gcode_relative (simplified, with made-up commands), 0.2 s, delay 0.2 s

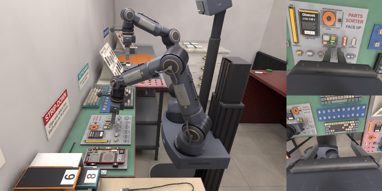R 395 -207 325, 0 0 -100, 0 -100 0, 110. L 465 57 38, 17 0 -99, -1 -100 0, 20. Base. Camera 355 907 604, -5 -90 -44, -100 4 3

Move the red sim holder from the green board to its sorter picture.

T2 G91 G1 X2.7 Y7.8 Z0.0 A0.0 B0.1 C0.0 S19.9
